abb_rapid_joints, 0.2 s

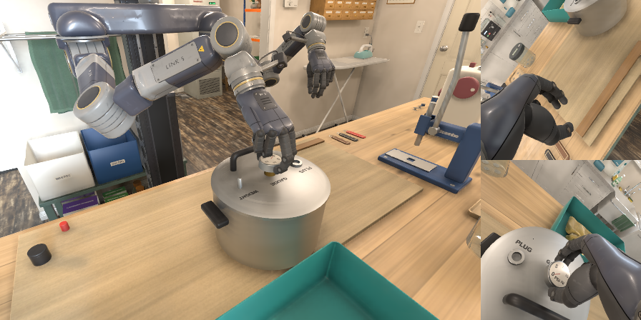R joints 0 80 -55 62 35 -90 45, 637 15 194, 0 0 -100, 100 3 0, 40, tips 13 18 124, 24 72 125, 6 73 125, -11 43 56, -22 42 51. L joints 94 69 -49 102 90 -99 -23, 361 432 206, -1 0 -100, -91 41 1, 31, tips 15 -24 124, 24 -70 126, 6 -70 126, -10 -40 66, -21 -39 60. Torso joints 589. Base. Camera 966 -279 450, -72 48 -50, 55 83 0
T_ROB_R: MoveAbsJ [0.3,80.2,-54.8,62.3,34.8,-89.7,45.0], vmax, fine, tool0;
T_ROB_R: g_MoveTo 40.0;
T_ROB_R: Set_thumb [13.0,17.6,124.4];
T_ROB_R: Set_index [23.6,72.5,125.4];
T_ROB_R: Set_middle [6.2,72.8,125.1];
T_ROB_R: Set_ring [-10.5,43.4,55.7];
T_ROB_R: Set_little [-22.1,42.0,50.7];
T_ROB_L: MoveAbsJ [94.2,68.6,-49.0,102.0,90.5,-99.4,-23.2], vmax, fine, tool0;
T_ROB_L: g_MoveTo 31.4;
T_ROB_L: Set_thumb [15.2,-23.6,124.3];
T_ROB_L: Set_index [23.7,-70.0,125.6];
T_ROB_L: Set_middle [6.4,-70.1,125.5];
T_ROB_L: Set_ring [-10.1,-40.1,65.9];
T_ROB_L: Set_little [-21.1,-39.5,59.6];
Set_torso [589.1];
Set_base [0.0,0.0,0.0];

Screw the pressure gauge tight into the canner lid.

T_ROB_R: MoveAbsJ [-8.4,83.0,-55.8,52.3,25.7,-100.0,66.8], vmax, fine, tool0;
T_ROB_R: g_MoveTo 25.6;
T_ROB_R: Set_thumb [16.9,37.8,120.5];
T_ROB_R: Set_index [22.9,62.4,123.3];
T_ROB_R: Set_middle [6.1,64.2,122.8];
T_ROB_R: Set_ring [-10.7,43.7,55.4];
T_ROB_R: Set_little [-21.4,41.2,50.5];
T_ROB_L: MoveAbsJ [94.2,68.6,-49.1,101.8,90.5,-99.4,-23.3], vmax, fine, tool0;
T_ROB_L: g_MoveTo 31.7;
T_ROB_L: Set_thumb [15.4,-24.2,124.2];
T_ROB_L: Set_ring [-10.1,-40.2,65.0];
T_ROB_L: Set_little [-21.6,-39.3,59.0];
Set_base [0.2,0.0,0.0];
